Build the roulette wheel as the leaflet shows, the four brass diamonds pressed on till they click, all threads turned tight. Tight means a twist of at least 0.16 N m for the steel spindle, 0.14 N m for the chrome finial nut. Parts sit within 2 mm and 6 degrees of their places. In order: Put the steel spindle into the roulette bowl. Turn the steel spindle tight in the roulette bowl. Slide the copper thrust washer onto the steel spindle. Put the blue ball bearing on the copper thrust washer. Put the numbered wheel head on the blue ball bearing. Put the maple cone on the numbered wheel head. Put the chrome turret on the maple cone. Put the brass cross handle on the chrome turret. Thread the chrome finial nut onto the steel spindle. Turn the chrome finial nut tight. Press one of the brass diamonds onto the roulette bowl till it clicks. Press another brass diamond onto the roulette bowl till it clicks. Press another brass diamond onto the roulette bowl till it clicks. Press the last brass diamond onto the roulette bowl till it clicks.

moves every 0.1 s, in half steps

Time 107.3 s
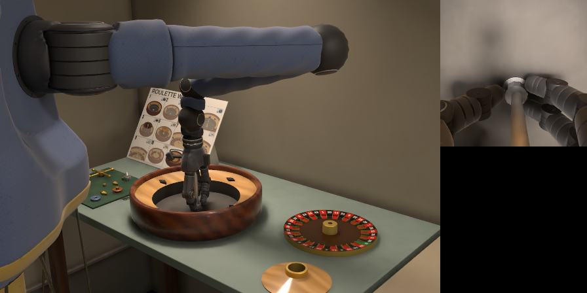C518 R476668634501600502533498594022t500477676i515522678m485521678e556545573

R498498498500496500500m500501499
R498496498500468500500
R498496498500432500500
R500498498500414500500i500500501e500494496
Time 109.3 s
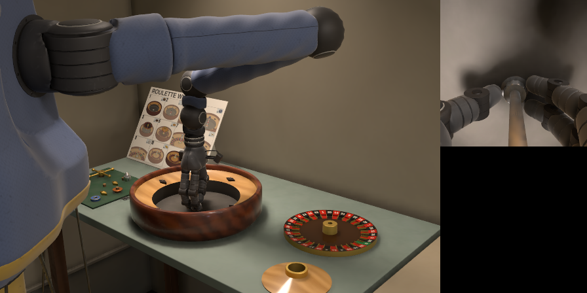C518 R476667635499600499464499407026t500475676i515524677m485524678e554536577

R496500500500406500500e493490511
R496496500500406500500
R494494499500406500500
R496498498500406500500e493490509
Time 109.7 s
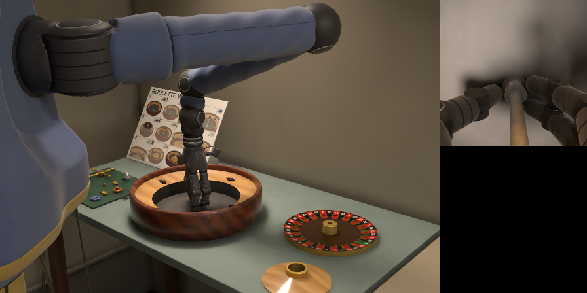C518 R476667636500600499535499406026t500475676i515524677m485524678e553534580

R496498498500406498500
R495496495500406500500
R497496496500406500500e498488502
R498496498500414500500
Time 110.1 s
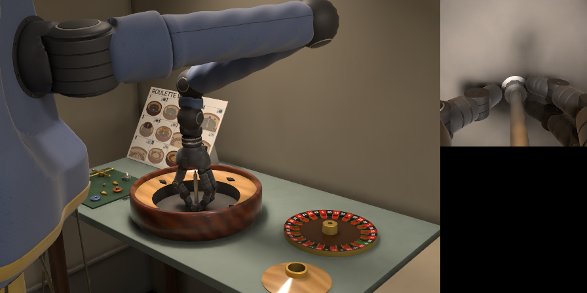C518 R476668635502600500592498460026t500475676i515524677m485524678e552530581

R496496498500450500500
R496498500500484500500
R498498500
hold
Rt500504500i500496500m500496500
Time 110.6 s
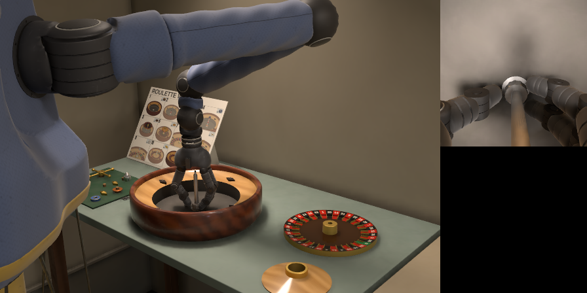C518 R475668635502600500597498474026t500475676i515523677m485524678e552530582

hold
Rt500504500m500496500
Rt500504500i500496500m500496500
Rt500499500i500501500m500496500
Rt500501500i500500501m500499500
Rt500508497i500494498m500495498
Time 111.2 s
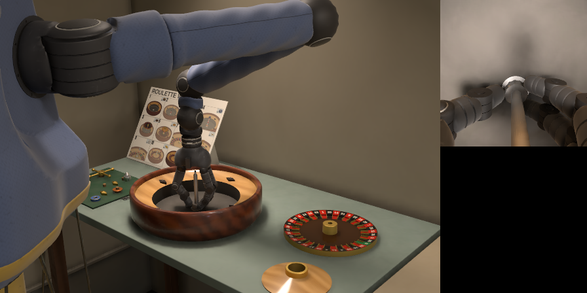C518 R475668635502600500597498474019t500478676i515521678m485519678e552530582

Rt500514494i500490496m500491496
R498498500500510500500t500511496i500492497m500492497
R498496500500544500500t500512496i500491497m500492497
R500496500500578498500t500512495m500492497
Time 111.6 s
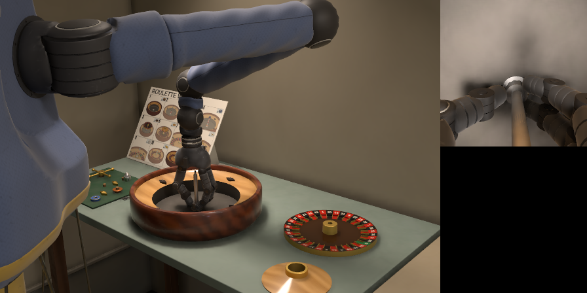C518 R475668635502600499588498453015t500481676i515519677m485518677e552531581

R500496500500592498500t500514494i500489496m500490496e505510495
R500496500502594500500t500516493i500488496m500489496
R502496498502594500500t500517493m500489496
R502496498500594500500t500517493i500487495m500488496
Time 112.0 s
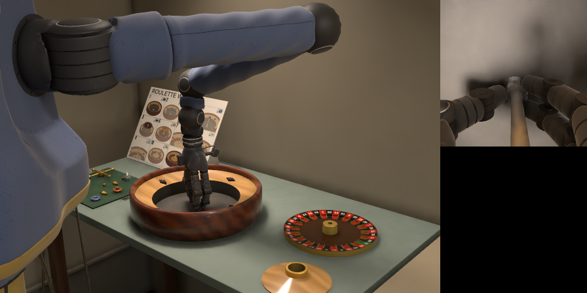C518 R476668636501600499535499406014t500481676i515518677m485517677e553534580

R502496498500594500500e503510492
R502496496500596498500
R500496496500594500500
R500496496500594500500
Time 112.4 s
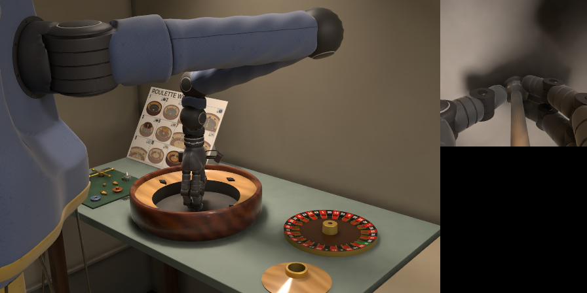C518 R476668636499600499464499407014t500481676i515518677m485517677e554536578

R501496494500594500500e505510489
R501496494500594500500
R501496494500594500500
R499496492500594500500e506512487
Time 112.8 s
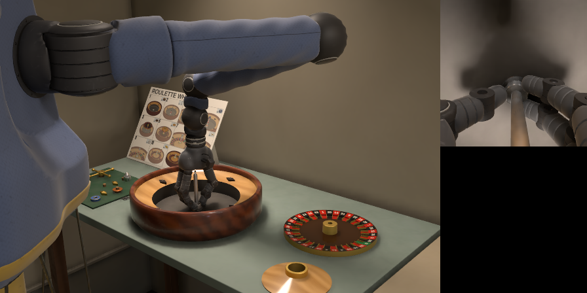C518 R477668635498600500411499454014t500481676i515518677m485517677e556539575

R499496492500594500500e503506490
R499496494500594500500e505508489
R497496492500594500500
R497496492500594500500
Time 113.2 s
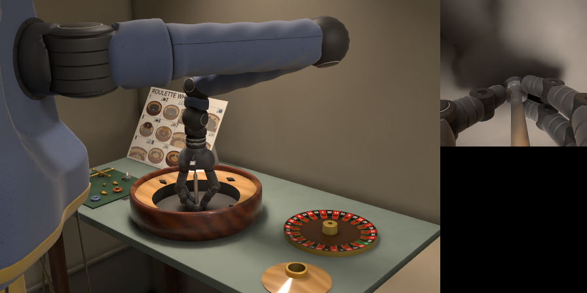C518 R477668635498600501403498524014t500481676i515518677m485517677e557541573

R495496493500594500500e503512492
R495496493500592500500
R495496493500592500500
R495496495500590500500e500506498
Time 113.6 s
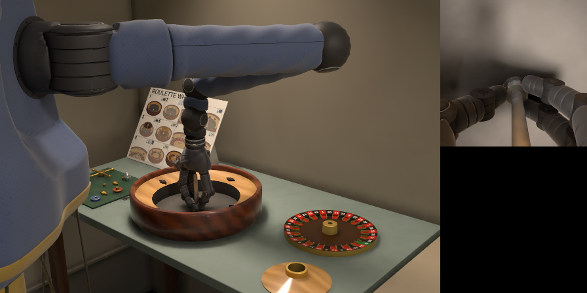C518 R477668634499600502442498582014t500481676i515519677m485517677e557544572

R493496495500590500500
R493496495500590500500
R494496497500590500500e500512498
R494496497500590500500
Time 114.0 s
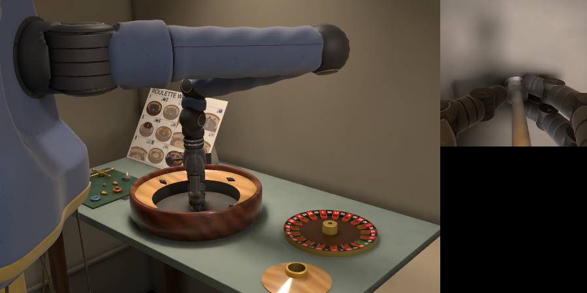C518 R476668634500600502499498600014t500481676i515519677m485517677e557545572

R494496499500574500500
R496496500500538500500
R496496498
Re502496496
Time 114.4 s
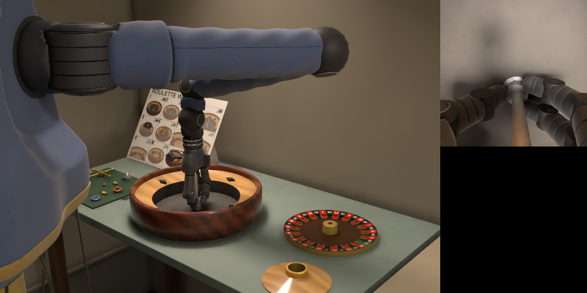C518 R476668634501600502533498594014t500482676i515519677m485517677e556547573

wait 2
Rt500509497i500493498m500493498
Rt500501500i500499500m500499500
Rt500499500i500501500m500501500
Rt500498500i500502500m500502500
Rt500497499i500503499m500503499
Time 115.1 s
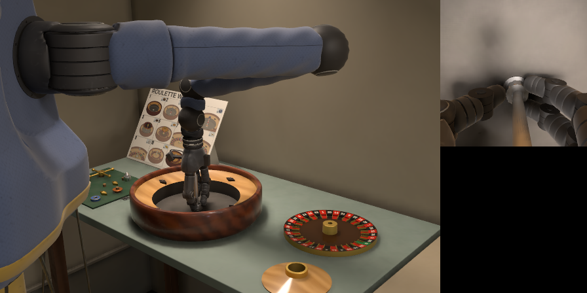C518 R476668634501600502532498595019t500479676i515521678m485519678e556546573

hold
hold
Rt500499500m500501500
R498498500500482500500i500499500
R498498500500446500500
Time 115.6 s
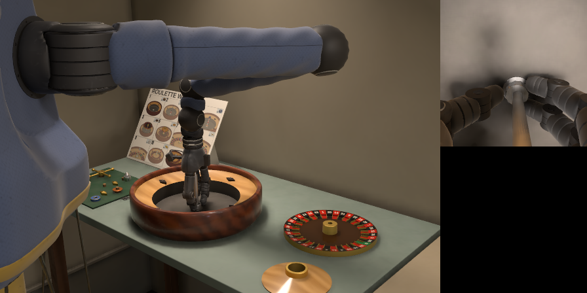C518 R476668634501600502527498596023t500477675i515523677m485522677e556546573

R500496498500420500500e505494491
R500496498500410500500
R500496498500410500500e503490494
R500498500500410500500
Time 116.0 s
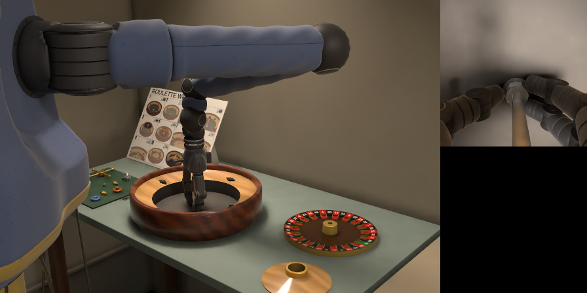C518 R476668634500600502471498596023t500477675i515522677m485522677e557544572

R500496500500410500500m500499500
R500498498500410500500e498494500
R500498500500408500500
R498496502500406500500e498490504
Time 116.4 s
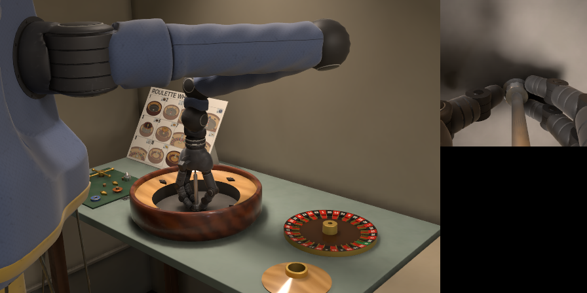C518 R477668634498600501412498548022t500477675i515522677m485522677e557542572

R498496500500406500500
R498496500500406500500
R498498500500406498500e497488508
R498498502500406498500
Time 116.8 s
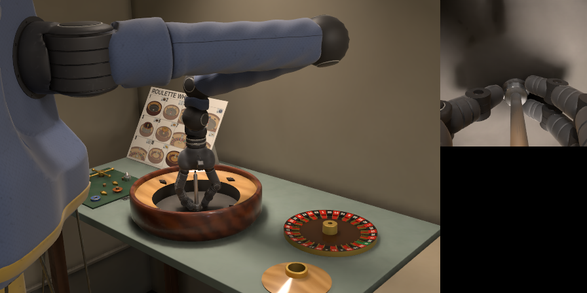C518 R477668635498600500401498486022t500477675i515522677m485522677e556540574

R496496501500406500500
R496496500498406500500e497492510
R496496500500406500500
R496498501500406500500
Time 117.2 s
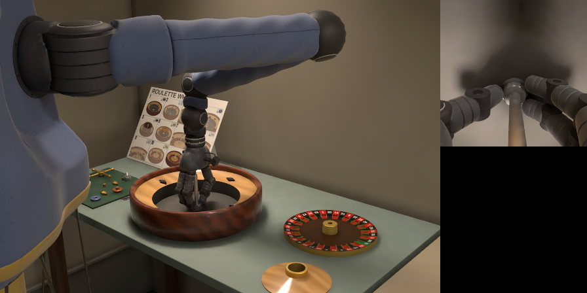C518 R477668635499600499442498419023t500476676i515522677m485521677e555538576

R496498500500406500500t500501500e495488509
R496496500500406500500
R494496499500406500500e495486509
R494498499500406498500
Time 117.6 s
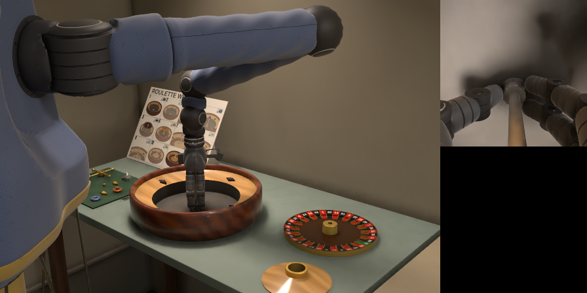C518 R476668635500600498510498401023t500476676i515522677m485521677e553535579

R496496498500406498500
R497496496500406500500t500499500i500501500m500501500e495490505
R496496498500406500500m500502500
R496498498500406500500
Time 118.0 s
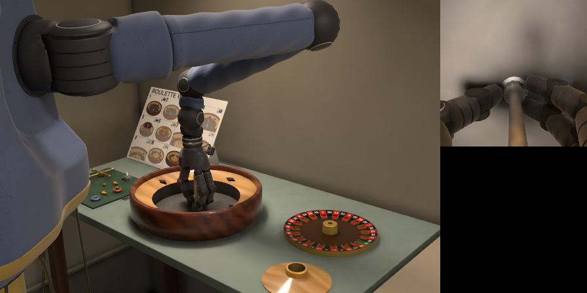C518 R476668635502600499567498426024t500476676i515522677m485522677e552532581

R497498496500408500500e498488502
R496496498500434500500i500501501
R496496498500472500500t500499501m500501501
hold
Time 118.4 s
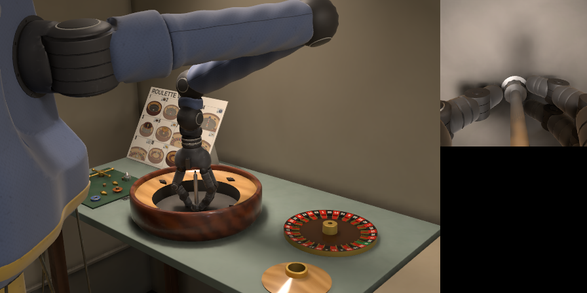C518 R476668635502600500597498474025t500476676i515524678m485523677e552530582

hold
Rt500501500i500499500m500498500
Rt500505500i500495500m500495500
Rt500505500m500495500
Rt500505500i500495500m500495500
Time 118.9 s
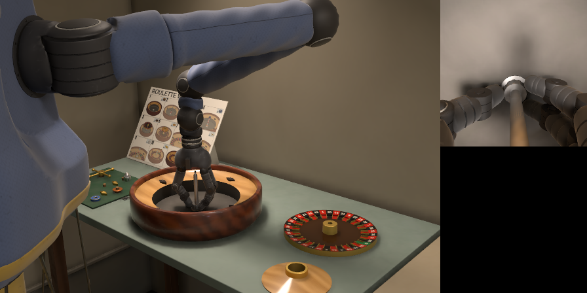C518 R476668635502600500597498474020t500478677i515521678m485520678e552530582

Rt500499500i500495500m500495500
Ri500500499m500495500
Rm500498500
Rt500509497i500495498m500497498
Rt500515495i500490497m500493497
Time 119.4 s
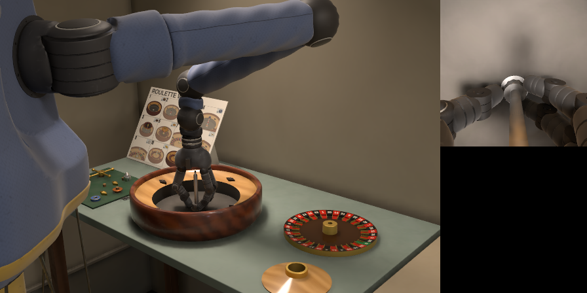C518 R476668635502600500597498474018t500477677i515520678m485517678e552530582

Rt500516494i500488497m500491496
R498496500500502500500
R498496500500528500500
R500496502500566500500
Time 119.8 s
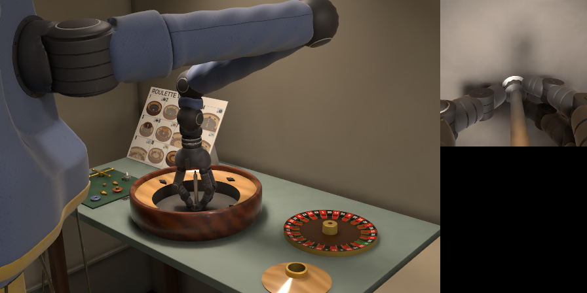C518 R476668635502600500596498471015t500480676i515518678m485516677e552530582

R500498502500588500500t500515495i500489496m500491497
R500498502500594498500t500517493i500487495m500490496e505510495
R500496502500596498500t500518493i500486495m500488496
R502496500500594500500t500519492i500485494m500488495
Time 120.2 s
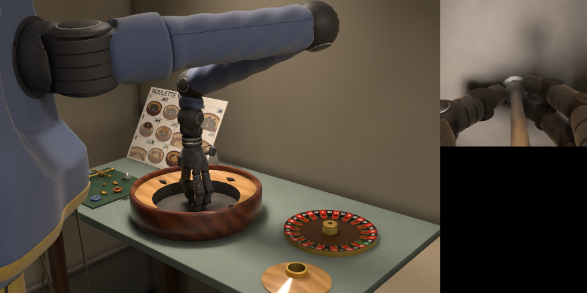C518 R476668635502600499550498413014t500480676i515518678m485516677e552533581

R502498500500594500500e508514487
R502498498500596498500
R502496498500598498500
R502496496500598500500e508514485
